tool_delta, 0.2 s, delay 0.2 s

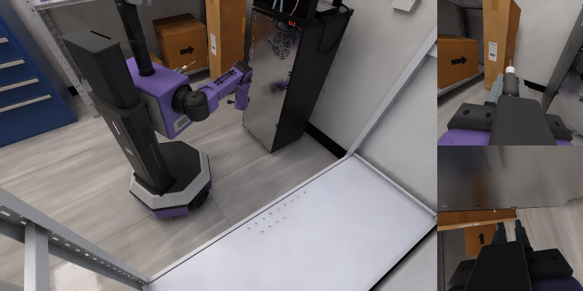R 156 913 1222, 18 45 87, 22 85 -49, 23. L -288 753 1329, 60 0 80, 80 5 -60, 29. Base. Camera 1312, -2 76 65, 100 3 0

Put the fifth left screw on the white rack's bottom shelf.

R501458541510503499500 L500500500500500500490
